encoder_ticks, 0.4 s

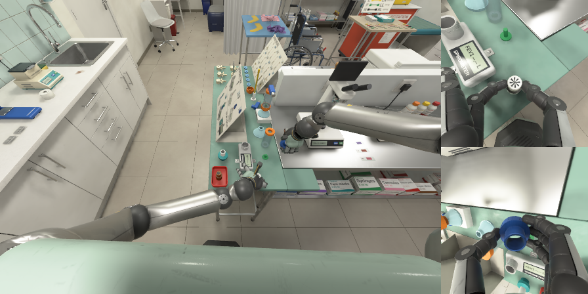R joints 85 49 -110 92 -51 -21 -58, 631 -311 122, 39 -4 -92, -92 -13 -38, 45, tips 0 -31 145, 23 22 146, 0 31 147, -23 21 145. L joints 23 10 -75 93 9 -56 127, 474 -165 50, 57 -41 -71, -59 -81 0, 21, tips 0 20 145, 23 -100 132, 0 -18 146, -23 -100 132. Torso joints 892. Base. Camera 129 1 760, 59 2 -81, 4 -100 0
3017,2601,802,3093,1467,1808,1393,45,0,-31,145,23,22,146,0,31,147,-23,21,145,2314,2167,1194,3111,2147,1416,3494,21,0,20,145,23,-100,132,0,-18,146,-23,-100,132,892,0,0,2048

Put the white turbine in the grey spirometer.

3017,2601,802,3093,1467,1808,1393,30,0,-9,138,23,14,143,0,15,143,-23,15,144,2314,2168,1202,3127,2141,1402,3492,5,0,10,141,23,-90,139,0,-5,141,-23,-90,139,892,0,0,2048
